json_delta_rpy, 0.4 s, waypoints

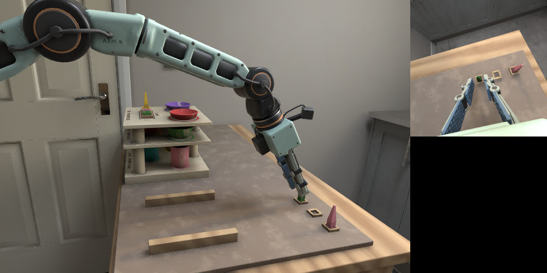R 833 -42 63, 49 -3 -87, -6 -100 0, 29. Base. Camera 434 -541 366, 29 91 -30, 95 -30 2

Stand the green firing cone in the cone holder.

{"arm": {"position": {"x": 10.2, "y": -0.2, "z": -17.3}, "rotation": {"roll": 0.0, "pitch": -0.2, "yaw": 0.0}}}
